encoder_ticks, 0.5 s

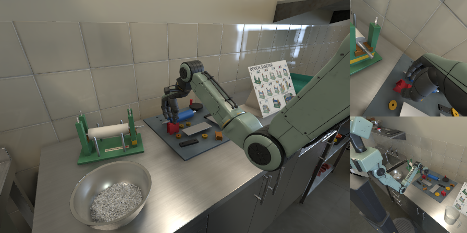R joints 17 18 103 -2 -84 4, 655 -163 93, 0 1 -100, 93 -36 0, 41, tips 19 26 149, 27 86 150, 5 86 150, -16 87 146. Torso joints 750. Base. Camera 209 378 448, 55 -71 -45, -79 -61 -2
2241,2253,3219,2023,1091,2089,41,19,26,149,27,86,150,5,86,150,-16,87,146,750,0,0,2048

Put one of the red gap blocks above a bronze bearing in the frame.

2240,2240,3199,2022,1126,2089,41,20,26,149,27,86,150,5,86,150,-16,88,146,750,0,0,2048
